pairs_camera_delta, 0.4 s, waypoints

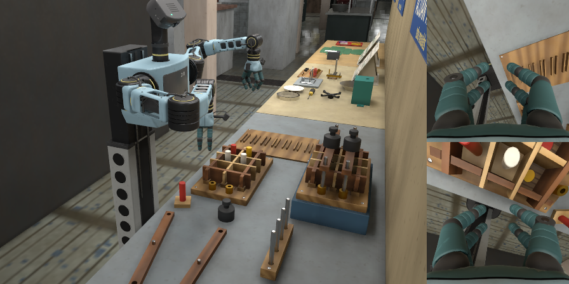R -32 8 1438, -1 92 39, -1 39 -92, 38, tips 18 -27 131, 19 27 131, -19 27 131, -19 -28 131. L 193 -274 1858, 0 92 40, 73 27 -63, 28, tips 18 22 131, 19 -22 131, -19 -22 131, -19 21 131. Base. Camera 693, 0 -92 -39

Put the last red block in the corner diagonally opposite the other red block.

R: position x=-2 y=+2 z=-4 rotation rx=+0.2 ry=+0.1 rz=-0.1 grip=+1 thumb thumb_x=+0 thumb_y=+0 thumb_z=+0 index index_x=+0 index_y=+0 index_z=+0 middle middle_x=+0 middle_y=+1 middle_z=+0 ring ring_x=+0 ring_y=+0 ring_z=+0 | L: position x=-2 y=+0 z=-6 thumb thumb_x=+0 thumb_y=+0 thumb_z=+0 index index_x=+0 index_y=+0 index_z=+0 middle middle_x=+0 middle_y=+0 middle_z=+0 ring ring_x=+0 ring_y=+0 ring_z=+0 | base forward=+1 left=-77 turn_left=+0.0
